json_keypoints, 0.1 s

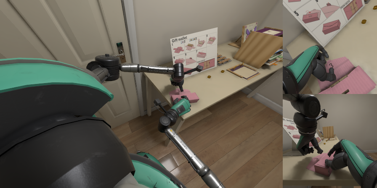R 491 163 53, 74 41 -53, 66 -55 50, 6, tips 16 32 124, 16 62 126, 6 44 75, -9 40 66, -22 39 60. L 597 212 30, 9 -31 -95, -75 -65 14, 24, tips 16 -20 107, 16 -74 108, 7 -43 75, -10 -40 66, -21 -39 60. Base. Head 45 45. Camera 101 57 515, 43 50 -75, 70 -71 -7
{"right": {"points": [402.4, 114.3, 117.1, 482.8, 170.2, 46.7, 500.1, 155.9, 59.8], "thumb": [15.6, 31.8, 123.9], "index": [15.6, 61.8, 125.5], "middle": [6.3, 43.8, 74.5], "ring": [-9.5, 40.0, 66.4], "little": [-21.5, 38.7, 60.1]}, "left": {"points": [585.2, 249.3, 143.3, 580.1, 198.0, 32.8, 612.9, 226.7, 26.7], "thumb": [16.3, -19.9, 106.8], "index": [16.3, -74.5, 107.7], "middle": [6.6, -43.2, 74.8], "ring": [-9.7, -40.1, 66.2], "little": [-21.4, -38.8, 60.0]}, "base": [0.0, 0.0, 0.000], "head": [0.780, 0.782]}

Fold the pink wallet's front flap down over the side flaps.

{"right": {"points": [402.7, 113.4, 114.3, 480.4, 170.9, 41.3, 502.8, 152.5, 58.3], "thumb": [7.7, 23.8, 124.9], "index": [15.5, 62.2, 125.6], "middle": [6.3, 43.9, 74.6], "ring": [-9.5, 40.1, 66.5], "little": [-21.4, 38.6, 60.1]}, "left": {"points": [587.4, 251.1, 137.4, 588.2, 202.5, 26.0, 614.5, 231.5, 20.5], "thumb": [16.5, -22.2, 106.6], "index": [17.3, -69.5, 107.7], "middle": [6.6, -43.2, 74.9], "ring": [-10.6, -40.2, 65.7], "little": [-21.1, -38.8, 60.4]}, "base": [0.1, 0.0, 0.000], "head": [0.778, 0.781]}
